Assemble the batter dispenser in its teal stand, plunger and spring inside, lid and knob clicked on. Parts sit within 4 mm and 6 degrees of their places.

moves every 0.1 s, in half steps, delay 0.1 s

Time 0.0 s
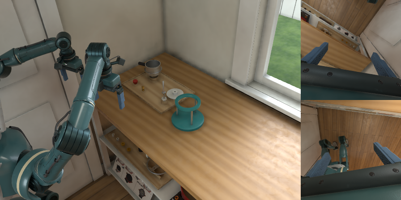C539 R449677466499600500586501448110e434652398 L399698532500600500415500553110e328660516

hold
B502499497
B506497489
B512494478
B517490467
B523486456
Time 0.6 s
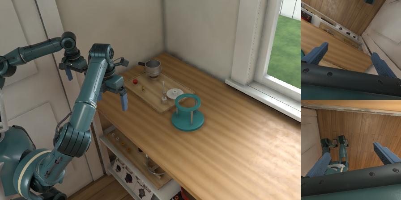C539 R455677461499600500582501443110e436652395 L410698531500600500418500558110e338660519

B527484448
B531481440
B534479434
B537478428
B538477425
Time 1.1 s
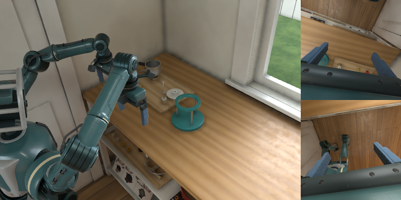C539 R478677440499600501566501425110e443652380 L450698518500600500435500576110e377660524

B539476424
B539475424
B539476425
B538477426
B535479431
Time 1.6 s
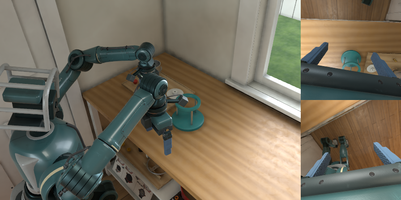C539 R498677408499600501542501409110e447652360 L493698491499600500459500591110e425660517

B532480437
B528483445
B524486454
B519489463
B514492473
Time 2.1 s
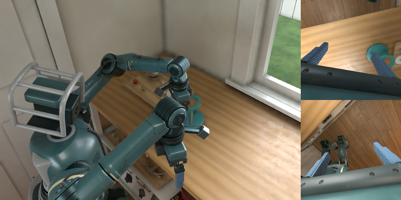C539 R505677383500600501523501403110e446652346 L517698465500600500478500598110e455660504

B508496484
hold
hold
hold
hold
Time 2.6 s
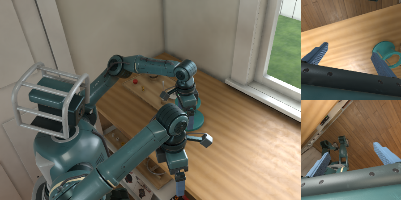C539 R505677380500600501520501402110e445652345 L520698461500600500481500598110e459660502

L496504523502506500500
L489506551504514502500
L485510582506522501500
L481514603510530501500e472490577
L478514613510532503500e466492578
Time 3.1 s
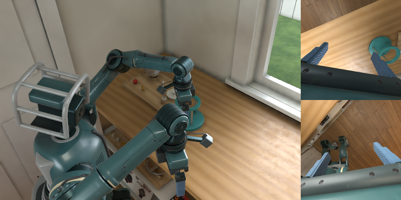C539 R505677380500600501520501402110e445652345 L517700478500600505497495600110e455659516

L478512613511532505500e468500576
L478514611511530505500e469506572
L478514611511530505500e467510570
L478514613511532505500e467512566
L480514611511532507500e466514562
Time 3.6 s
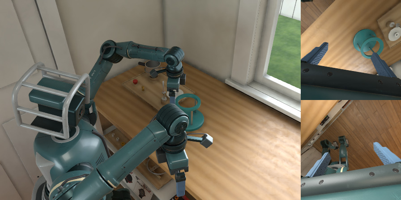C539 R505677380500600501520501402110e445652345 L511704509499599515527486595110e446660536

L480514611511530507500e466518558
L479514609511530507500e465520554
L478514611511530507500e463522552
L478514613511530509500e465522548
L480514611509530509500e466524542
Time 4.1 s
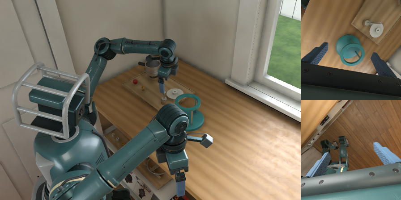C539 R505677380500600501520501402110e445652345 L506708540498597525555480581110e436666552

L479512609509530509500e466524538
L477512609511530509500e468524536
L478514611511530511500e469524533
L480514611511530511500e473524529
L481514609509530511500e474524525
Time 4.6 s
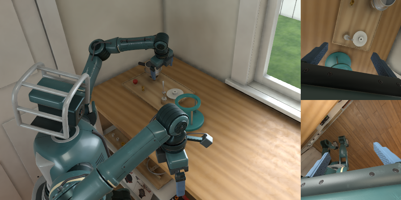C539 R505677380500600501520501402110e445652345 L500712571498594534577480560110e427673561

L480514611509530513500
L478512613511530513500e483534526
L480514611511530513500
L480514611509530513500
L480512611510528515500e494532517
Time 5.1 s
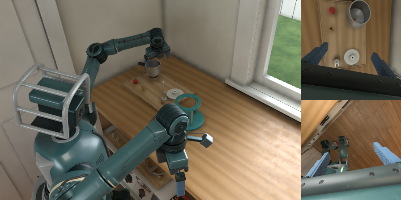C539 R505677380500600501520501402110e445652345 L494715602497590543593487534110e423681568

L480512611512528515500e500534516
L478514613512528515500e503530512
L481512607509526513500e509524505
L485508586509522511500e513520505
L490504559507516509500
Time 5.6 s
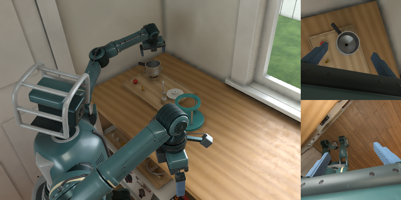C539 R505677380500600501520501402110e445652345 L488719632497586552600499508110e424689570

L497502530505508506500
hold
hold
L500500500
hold
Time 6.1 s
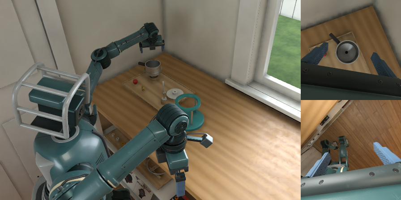C539 R505677380500600501520501402110e445652345 L488719634496585553600500506110e426689570

hold
L500514500
L500532502
L498556504
L499574506
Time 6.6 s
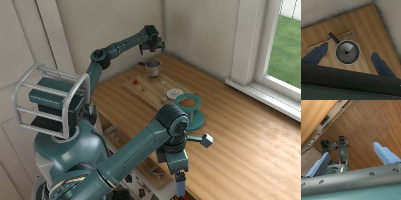C539 R505677380500600501520501402110e445652345 L488726635497585553600500506110e424692571

L499576506
L498566502
L498556500
L500550500
L500540500
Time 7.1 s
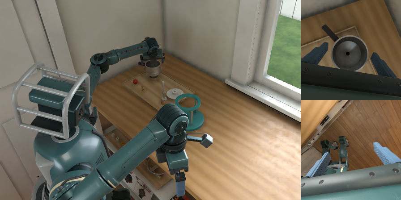C539 R505677380500600501520501402110e445652345 L488745636496585553600500506110e422699574

L500530500
L500516500
L500506500
hold
L500500500500500498460
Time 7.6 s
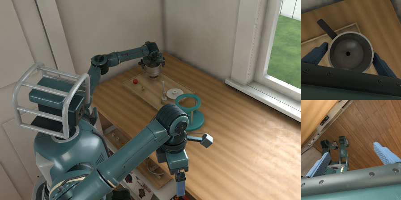C539 R505677380500600501520501402110e445652345 L488748636497585553600500506110e422701574

L500500500500500498460
L500500500500500500460
L500500500500500500460
L500500500500500500490
L500500500500500500490
L500500500500500500490
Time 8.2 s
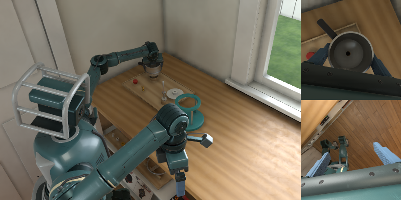C539 R505677380500600501520501402110e445652345 L488748636497585553600499506093e421701574

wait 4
L500480500500504500500
L500456500500510500500e492480499
L502426500500514500500
L504402498500518500500
L502392500500520500500
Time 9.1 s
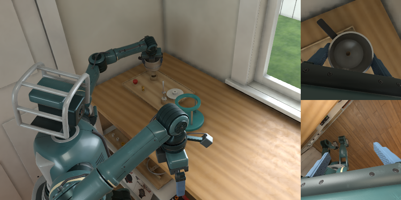C539 R505677380500600501520501402110e445652345 L488733636503585552600499496093e420696574

L502394498500520500500
L505396487502522500500
L507400473502524500500
L513426450500526500500e487472493
L520452427500530500500e476480499
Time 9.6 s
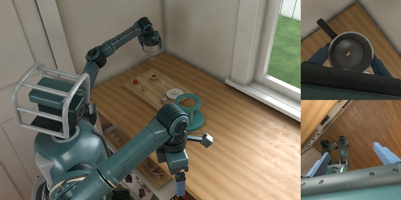C539 R505677380500600501520501402110e445652345 L490707629514585551596499474093e418688572

L525476411500530500500
L527492399500530500500
L527500395500530500500
L527500395498528500500
L527500395498528500500
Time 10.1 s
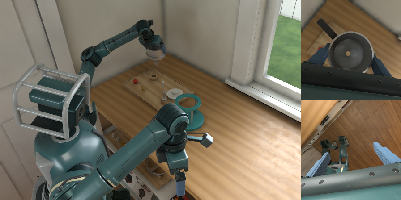C539 R505677380500600501520501402110e445652345 L497704603528585545585500448093e413689573

L529500392500528500500e502488496
L529500392500528500500
L527498393498528500500
L527500395498528500500
L525502399500526500500
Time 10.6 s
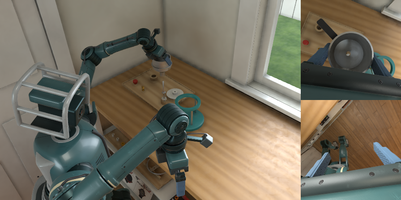C539 R505677380500600501520501402110e445652345 L504704573539585536568500427093e415686572

L520500419500520500500
L514498444500514500500e511486493
L507500473498508500500e504490496
hold
hold
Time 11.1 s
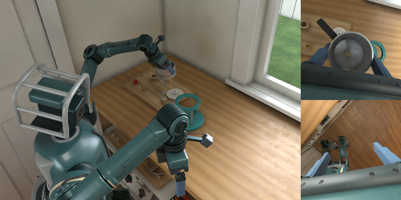C539 R505677380500600501520501402110e445652345 L507704560543585531559500419093e418683570

hold
L513502489
L530508475
L550516457502500500500
L565520445
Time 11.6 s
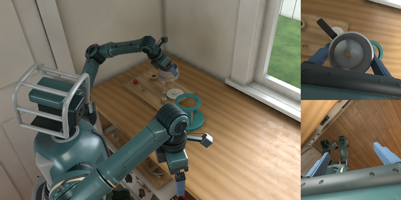C539 R505677380500600501520501402110e445652345 L513706555543585531559500419093e424681567

L572524436
L572526438e568482459
L565540445e560490461
L551556454e551506472
L530570475e531518491
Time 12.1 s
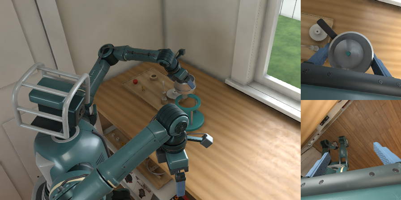C539 R505677380500600501520501402110e445652345 L531717539542585531559500419093e442679557

L509578491e513524505
L500566500e505524510
L498548500e503518508
L498536500e504512504
L500532502500498500517e504510502
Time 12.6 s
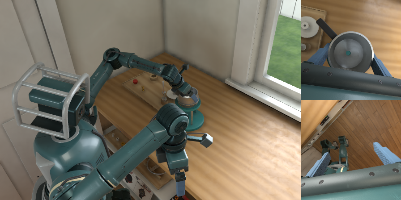C539 R505677380500600501520501402110e445652345 L532732538544584531559499419093e443684559

L502532502
hold
hold
hold
hold
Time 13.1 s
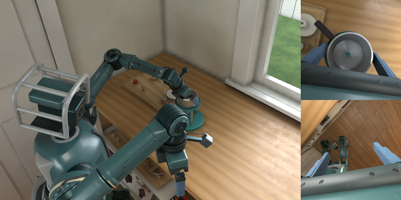C539 R505677380500600501520501402110e445652345 L533736538543585531560499420110e444685559

L500482500
L498460500
L496434504
L491420511
L473432533500502500500
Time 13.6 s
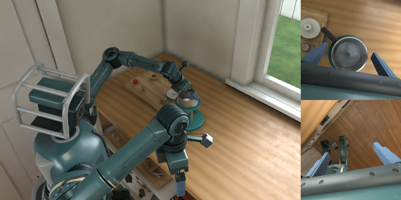C539 R505677380500600501520501402110e445652345 L531721540543585531559500419110e442681558

L454456557e445494530
L443480570500502500500e432508539
L440498575500504500460e428524544
L440510577500504502460
L440516575500502502460
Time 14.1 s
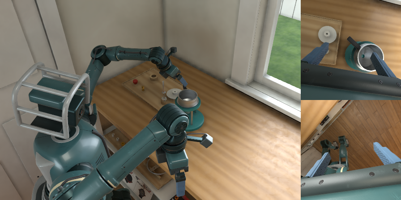C539 R505677380500600501520501402110e445652345 L517718558544585530557500418099e424685569

L439518573500502500460
L443516570500502500460
L456514555500502500500
L472510535
L488504517
